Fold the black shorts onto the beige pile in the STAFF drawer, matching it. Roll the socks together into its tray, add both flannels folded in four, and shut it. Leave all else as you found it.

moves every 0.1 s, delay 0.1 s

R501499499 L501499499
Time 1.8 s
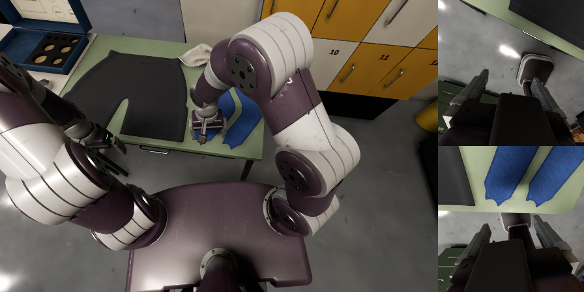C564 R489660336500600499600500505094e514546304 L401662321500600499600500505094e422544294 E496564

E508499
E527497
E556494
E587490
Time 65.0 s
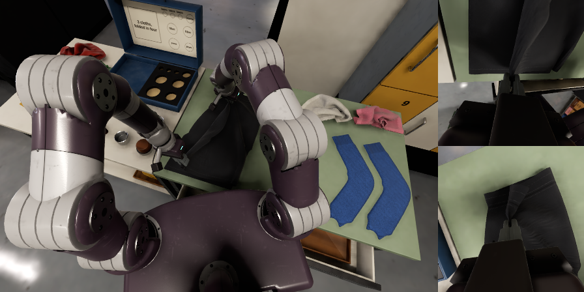C562 R511671398521591535588498453004e516569331 L465670322529595490589469467009e447551299 E490562

R494510500499506495500 L492512502498500495500
R494510500499505495500 L492512502498500495500
R494510501499505494500 L493512502499500495500
R494510500499505494500 L493512502499500495500
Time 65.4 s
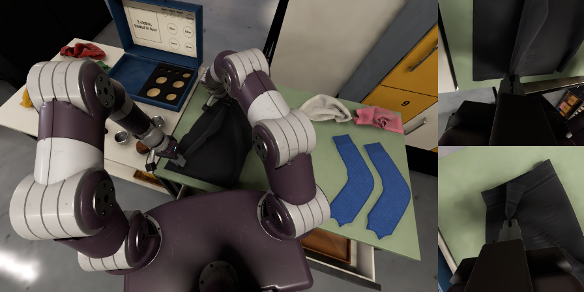C562 R508675399530590531583491445004e511576334 L462676323537592487586461468009e442557305 E490562

R494511500500506494500 L492512502499500495500
R494509500500505495500 L493511502499500496500
R497505499500503497500 L496506501499500498500
R499501499
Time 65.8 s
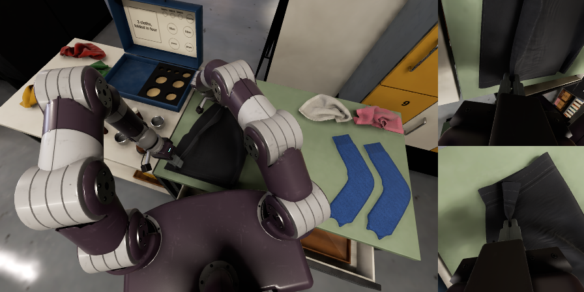C562 R506680399541587527577483439004e506585336 L459681325544588485583453468009e437564309 E490562

L501499499
hold
hold
R498500500 L497500499
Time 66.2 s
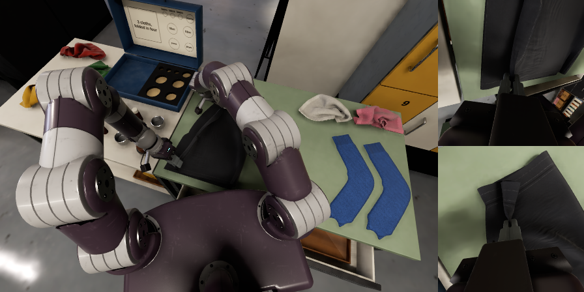C562 R505681399542587527577482438004e505586336 L458682325545588485583453469009e436565310 E490562

R497500500 L494500499
R496499500 L493500500
R496499500 L493500500
R496500500 L493500499
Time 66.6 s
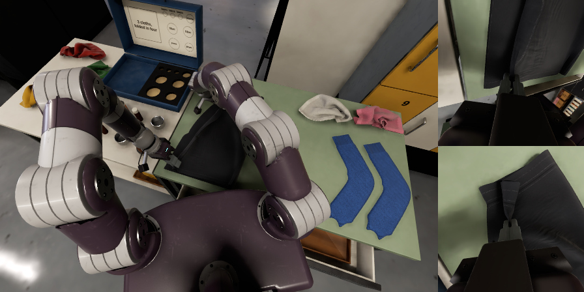C562 R504681399542587527577482438004e505587336 L456682325545588485582453469009e435565310 E490562

R496500500 L494500499
hold
hold
L500499499
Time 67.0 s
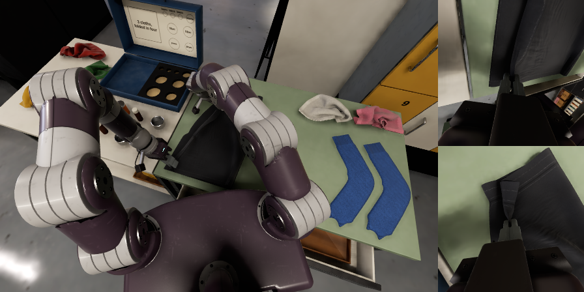C562 R502681400542587527577482438004e504588336 L454682325545588485582453469009e433566310 E490562

hold
hold
R498499500501500504510 L498499500502500505510
R496499502503499509519 L496499501503500510518
R497499502504499511500 L495499501504500512500
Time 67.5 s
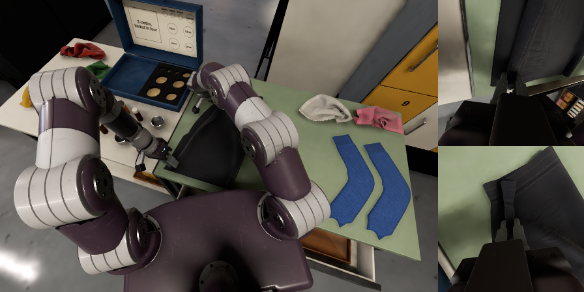C562 R502681400538588528577486438023e504587336 L453682325540591487585458468027e434565309 E490562

R497499501504499511512 L495498502504500512513
R496498502504499511500 L495498501503500511500
R496498502504500510500 L495499500503500511500
R498499501503500506500 L497499500502500507500
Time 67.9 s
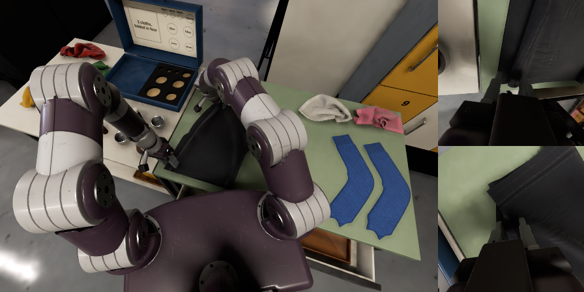C562 R500681402523591534579503439035e508582335 L450682326524597492591475466040e438561307 E490562

hold
R500499499
hold
L500500499501500501500
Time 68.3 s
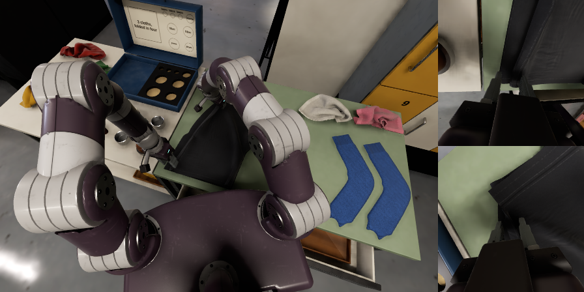C562 R499681402520591536579507439035e509581335 L450682326520598493591479465040e440559307 E490562

R501501498498500499500 L501502499502499506500
R501502497496501498500 L503504499503499511500
R501502497496501498500 L503504500504500513500
R500503498496501498500 L502504500504500512500
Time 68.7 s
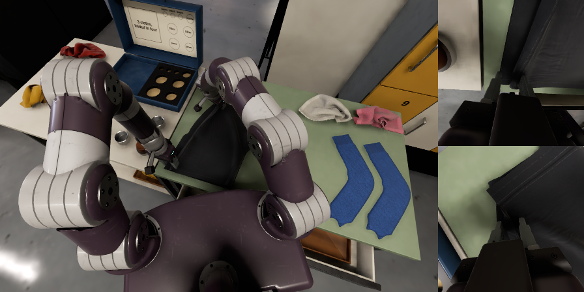C562 R499682401522592532578503438035e509582336 L450683326509600497593491466040e444559308 E490562

R496501500 L499502501503500507500
R492499503501500500500e498505501 L493500503e498500509
R490498504503499500500e495504500 L488499503e495500505
R490499504503499500500 L488500502
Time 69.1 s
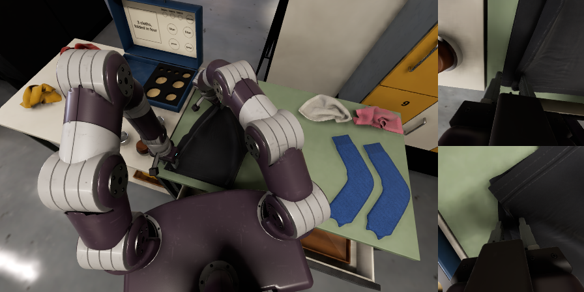C562 R497683402523592531578501438035e507585336 L448685328500600500594500465040e448559312 E490562

R491499504503500501500 L488500502
R492498505503500501500 L489499503
R492499505503499501500 L489499503
R492496503502499501505 L490497502500500501504
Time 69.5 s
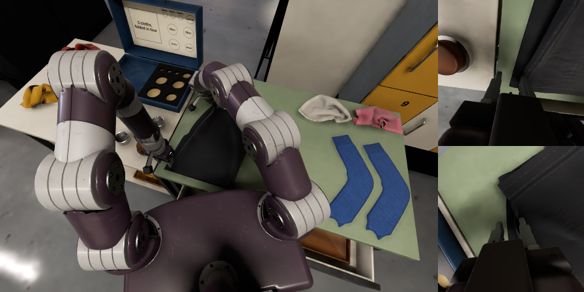C562 R493683404522591535579504438035e505587336 L443685329500600500594500465040e444559313 E490562

R497481496500500500500 L494482498
R504465489498500499505 L497465494500500500507
R508458485497501499500 L499457491
R508458485497501499505 L500457491500500500503
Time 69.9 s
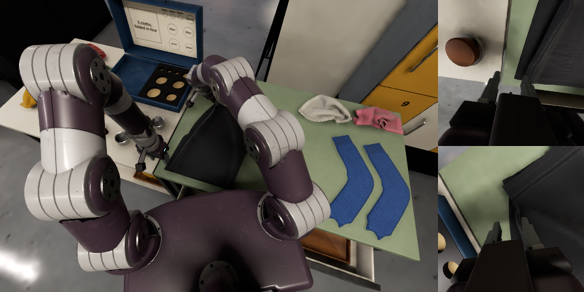C562 R493673402522591534579504439045e505581334 L441675328500600500594500465047e442553307 E490562

R508459486496501499500 L500458492
R508461488496501499500 L499461493
R505476492 L500476495
R502492496 L501491498
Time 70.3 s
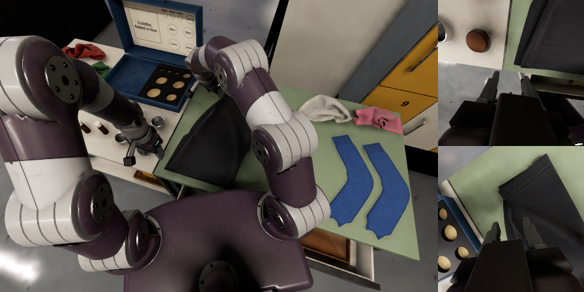C562 R495657397523592530578501438050e509567329 L440658326500600501594500465050e443540292 E490562

hold
hold
R501499499
hold
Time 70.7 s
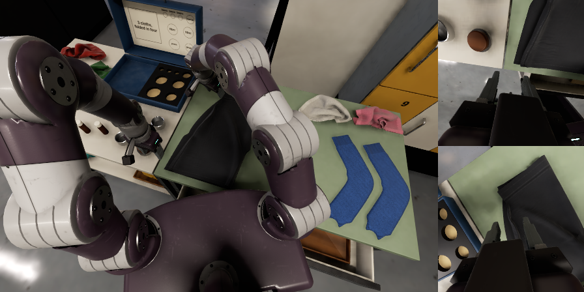C562 R495656397524593529578500438050e509566328 L440657326500600500594500465050e443539290 E490562

hold
R501498499
L500500499
R501499499
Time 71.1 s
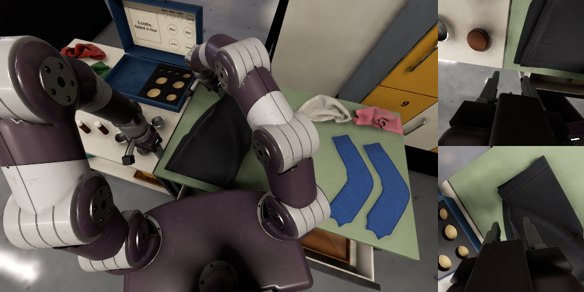C562 R496656397524593529578500437050e509566328 L440657326500600500594500465050e443539290 E490562

hold
hold
B498501498
B492504494
B483509487
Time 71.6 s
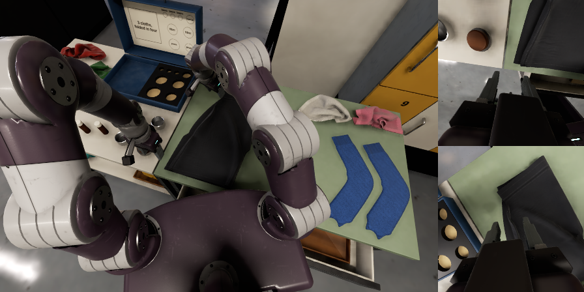C562 R496656397524593529578500437050e509566327 L440657326500600500594500465050e443539290 E490562

B474514480
B467518473
B460521467
B454525463
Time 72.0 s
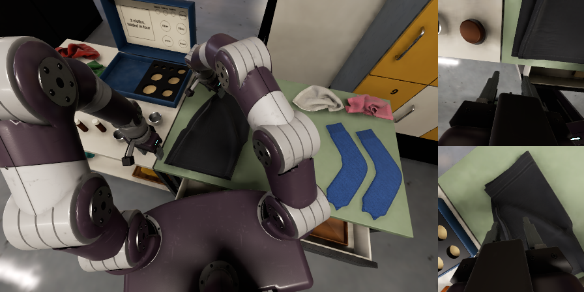C562 R496656396524593529578500437050e509565327 L440657325500600500594500465050e442539289 E490562

B449528459
B445530456
B442532454
B442533453
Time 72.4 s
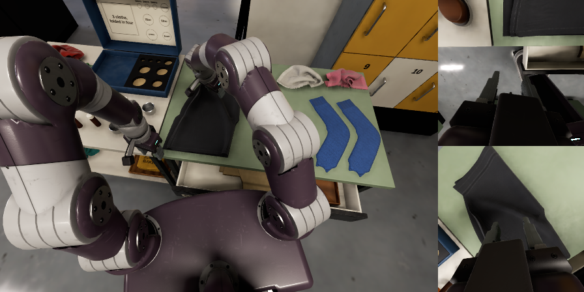C562 R496656396524593529578500437050e509565327 L440657325500600500594500465050e442539290 E490562

B442533453
B443531454
B446529456
B451527460
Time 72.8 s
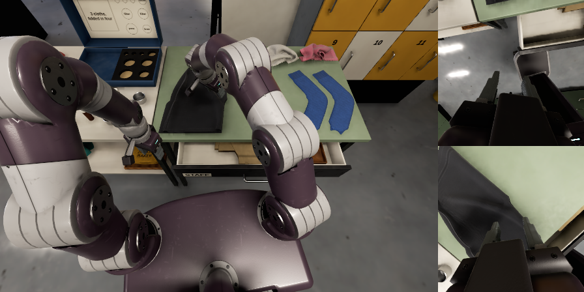C562 R496656397524593529578500437050e509566328 L440657326500600500594500465050e443539291 E490562

B456525464
B461521469
B468517475
B477512481
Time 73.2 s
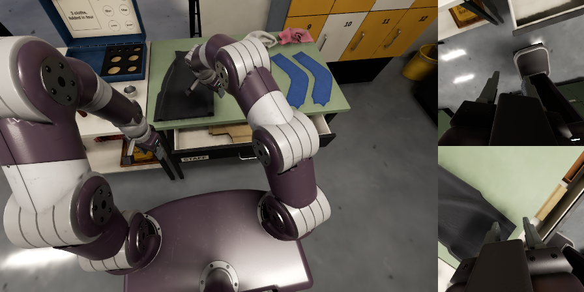C562 R496656397524593530578500438050e509566329 L440657326500600500594500465050e443539291 E490562

B486508488
B494503495
hold
hold
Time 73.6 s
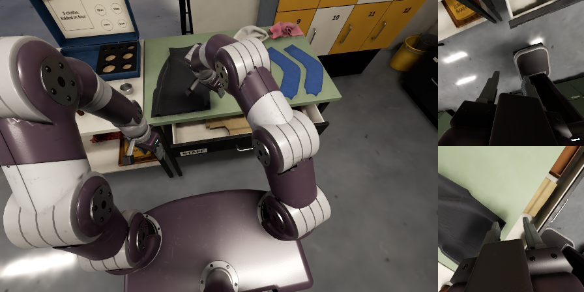C562 R496656397524592530578500438050e509566329 L440657326500600500594500465050e443539292 E490562

hold
hold
hold
hold
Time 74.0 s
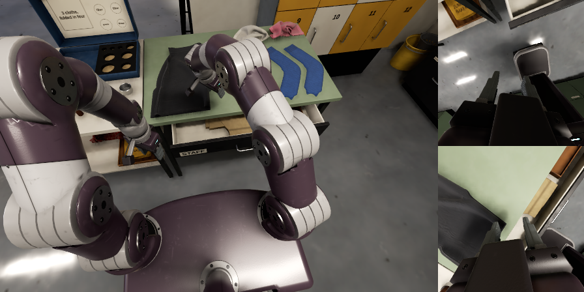C562 R496656397524593529578500437050e509566328 L440657326500600500594500465050e443539290 E490562

hold
R504502496499492499500 L497499501500503500500
R507504492497485498500 L492499501500507500500
R508504491497482498500 L491499501500508500500
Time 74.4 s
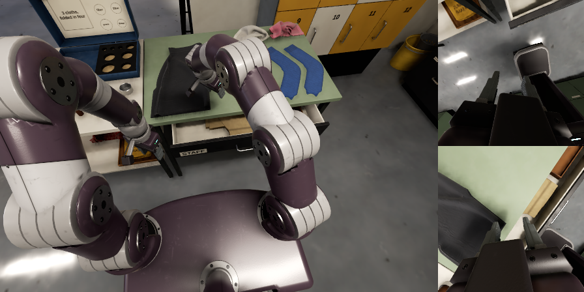C562 R496657396523593530581499441050e510565327 L439657326500600500593500463050e442539290 E490562

R509504491497482498500 L491499502500508500500
R509505491496482498500 L491499502500508501500
R508505492496482498503 L491499502500508501500
R508505491497482498500 L491499502501508500500
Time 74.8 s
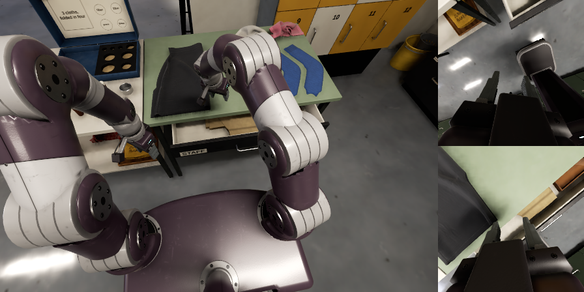C562 R500659393517594531594494466050e513562326 L435657327500600500588500452050e440539291 E490562

R508505491497482498500 L491499502501508500500
R509505490497483498500 L491499501500508501500
R509504491497483498500 L491499502500508501500
R508505491496482498500 L491499502500508500500
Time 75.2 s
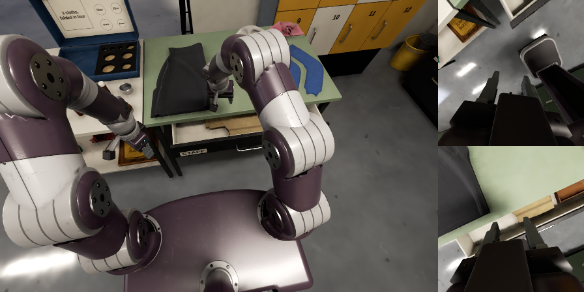C562 R503661389512595530599490494053e516559325 L431657328500600500581500441050e438540292 E490562

R508505491496482498500 L491500502500508500500
R508504491497482498500 L491500502500507501500
R509505491497482498500 L491499502500507501500
R509505490496482498500 L491498501500508500500
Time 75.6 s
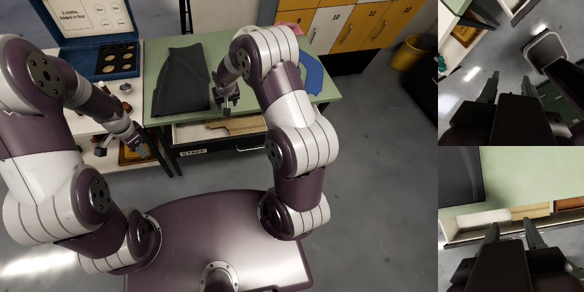C562 R507664385506596528597487522053e519558324 L427658330500600500573500432050e436541293 E490562

R509505490496483498503 L492499501500508500500
R508505491497482498500 L492499502501508501500
R508505490497482498500 L491499502501508501500
R509505490497482498500 L491499502500508500500
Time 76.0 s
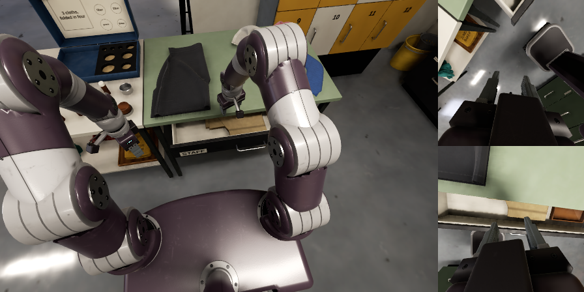C562 R510667381502597524587487548056e522557325 L423657331500600500564500423050e434541293 E490562

R509505490497482498500 L491499502500508500500
R509505490496482498500 L491499502500508500500
R508505491496482498500 L491499502500508500500
R509505490497482498500 L491499501500507501500
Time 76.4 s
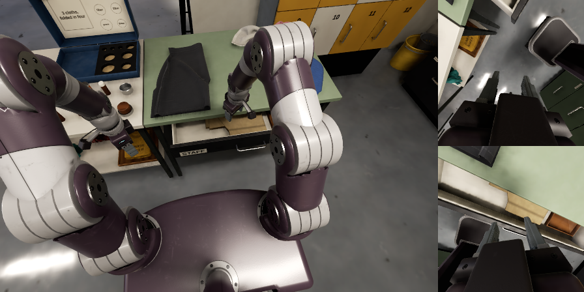C562 R514669377499598519570487571056e525557326 L419657332501600500554500416050e432542294 E490562

R509505490497482498500 L491500501500507501500
R509504490497482498500 L491499502500508500500
R509505490497482498503 L491499502500508500500
R509505491497482498500 L491499502500508501500
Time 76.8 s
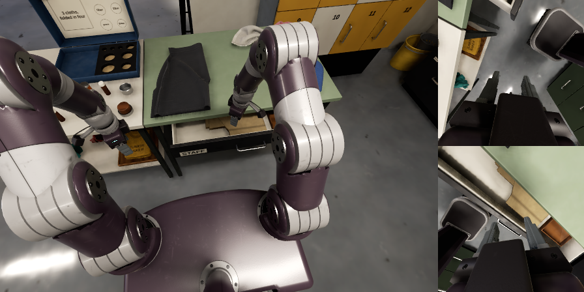C562 R518672373497599513547490588056e528557327 L414657333500600500543500410050e429543295 E490562

R509505490497482497500 L491499502500508501500
R510505490497483497500 L491499502500508500500
R510505490496483498500 L491499501501508500500
R509505490496482498500 L491499502501508500500
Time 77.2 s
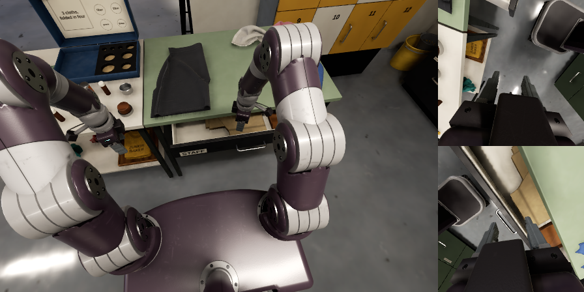C562 R522674369498600508521493598059e529558328 L410657335500600499532499405050e427544296 E490562

R509505490497482498500 L492499502500507500500
R510505490497482498500 L492499501500507501500
R509504491497483498500 L492499501500508501500
R505502494498490499500 L495499501
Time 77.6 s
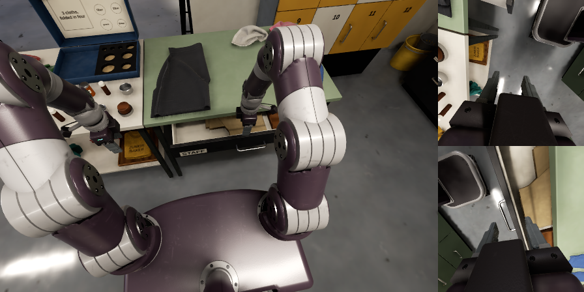C562 R526677365499600502493498600059e531559329 L406657336500600500520500402050e425545296 E490562

R502500498
hold
hold
hold
hold
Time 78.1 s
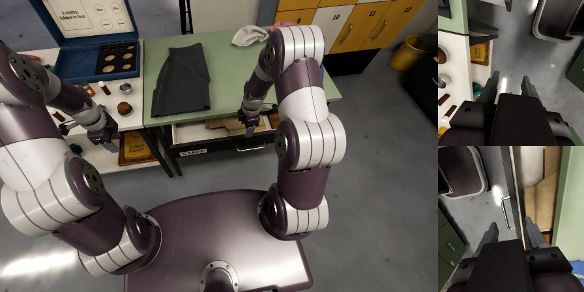C562 R527677364500600500484500599059e532560329 L405657336500600500516500401050e425545297 E490562

hold
R499500500
L500499499
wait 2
R501499499
E503493
E507484
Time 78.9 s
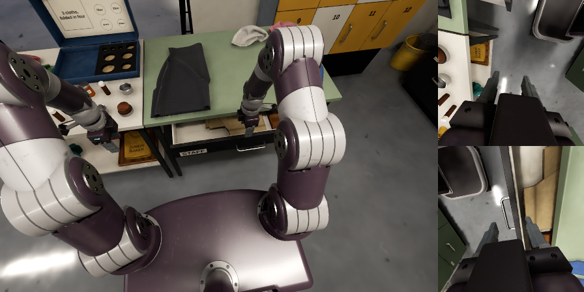C562 R527678364500600500484500599059e532560329 L405657336500600500516500401050e425545297 E490562

E508482
hold
hold
hold
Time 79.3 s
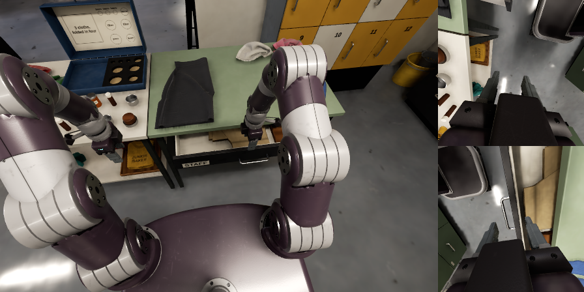C558 R530679362500600500487500599059e534561327 L408658338500600500513500401050e426546298 E492558

hold
hold
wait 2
R505509502500500500497
R511519506500500500494
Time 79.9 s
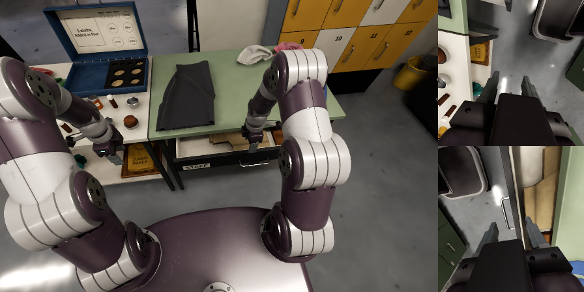C558 R531679362500600500487500599059e535561327 L408658338500600500513500401050e427546298 E492558

R513523507
R513523507501500500497
R513522507
R512521506
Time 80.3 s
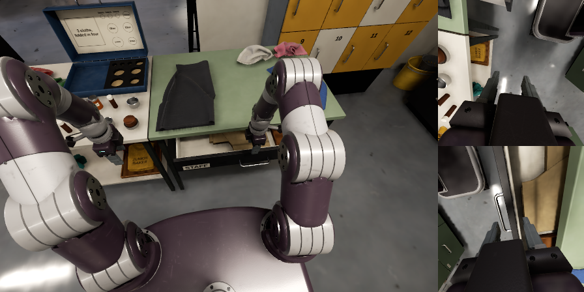C558 R537690365500600500487500599050e538569333 L408658338500600500513500401050e427546298 E492558

R508519503
R504516500
R502514499
R501513500
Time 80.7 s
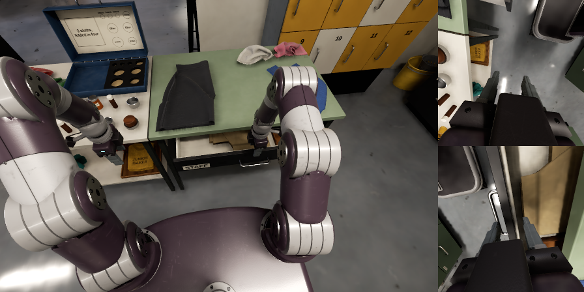C558 R540698367500600500487500599050e540577337 L408658338500600500513500401050e427546298 E492558

R502513500
R502513499
R501508499
hold
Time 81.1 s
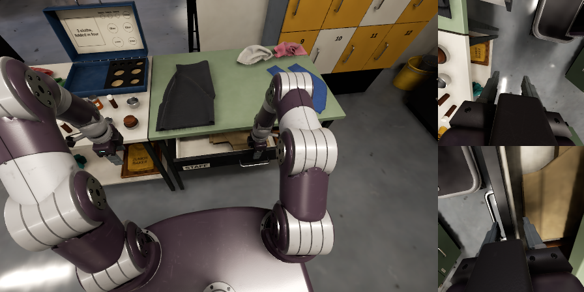C558 R540704367500600500487500599050e540582339 L408658338500600500513500401050e427546298 E492558

hold
R500499499500500500460
R500499499500500500460
R501499500500500500460
R501499500500500500490
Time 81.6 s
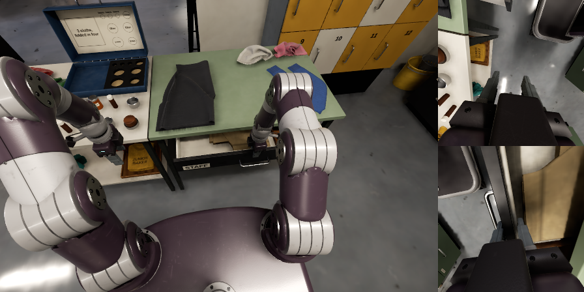C558 R540704367500600500487500599028e541583339 L408658338500600500513500401050e427546298 E492558

R501499500500500500490
R501499500500500500490
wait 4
R501499495
R502499490
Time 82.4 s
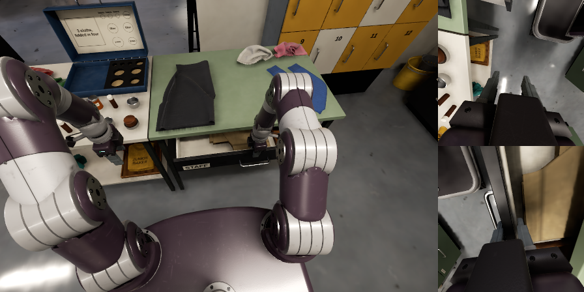C558 R540704367500600500488500599028e541583339 L408658338500600500513500401050e427546298 E492558

R502499486
R503499484
R503499479
R504499473
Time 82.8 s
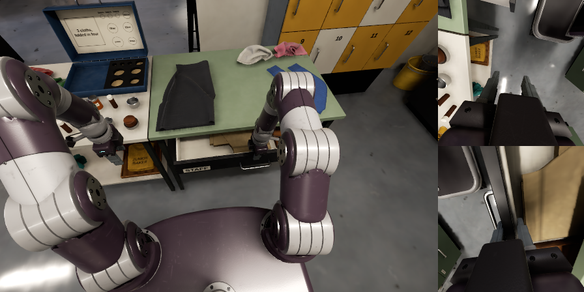C558 R541704362500600502488498599028e541581337 L408658338500600500513500401050e427546297 E492558

R504499470
R504499470
R504499470
R504499470
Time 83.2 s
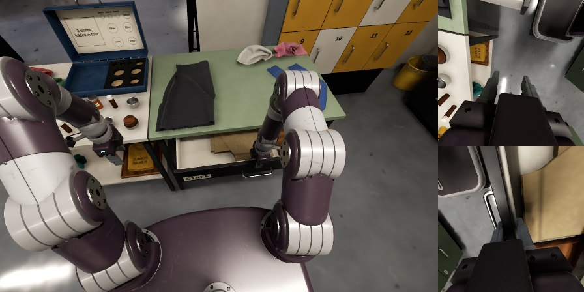C558 R542704351500600502488498599028e542579335 L408658338500600500513500401050e427546297 E492558

R504499470
R504500470
R504500471
R504500471
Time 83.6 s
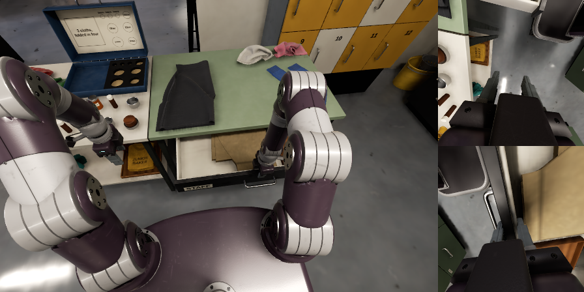C558 R544704339500600502488498599028e544577332 L408658338500600500513500401050e427546297 E492558

R504500471
R504500471
R504500471
R504500471
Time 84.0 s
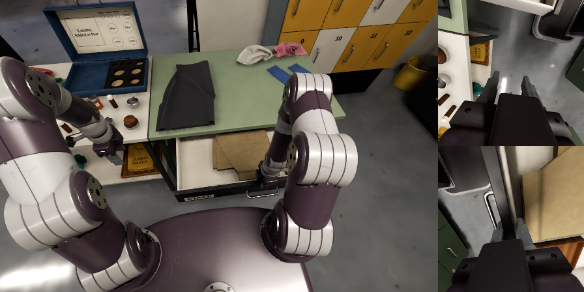C558 R545704327500600502488497599028e547577330 L408658338500600500513500401050e427546298 E492558

R503500478
R502500485
R502500488
R502500489
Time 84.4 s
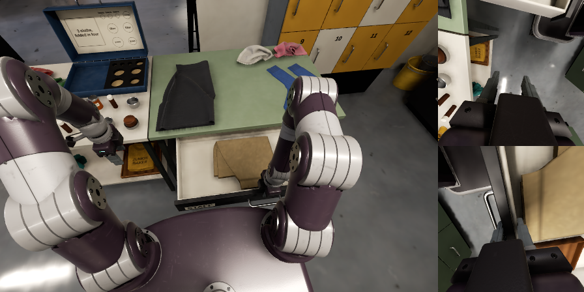C558 R547704318500600502488498599028e549578329 L408658338500600500513500401050e427546298 E492558

R501500493
R501500496
hold
hold
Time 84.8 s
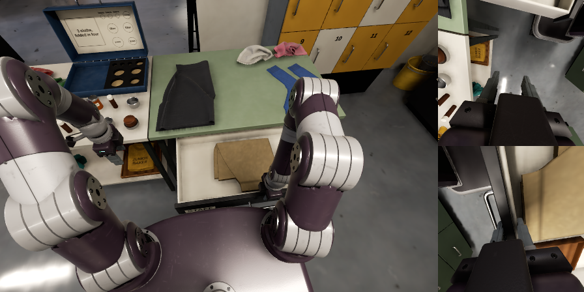C558 R547704316500600502488498599028e550579329 L408658338500600500513500401050e427546298 E492558

R501500496
R501500494
R501500493
R501500493
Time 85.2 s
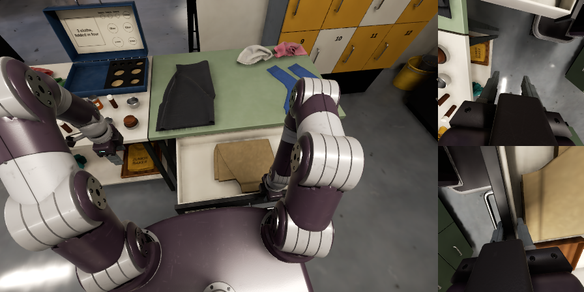C558 R547704314500600502488499599028e550579329 L408658338500600500513500401050e427546298 E492558

hold
hold
hold
R501500496
R501500494
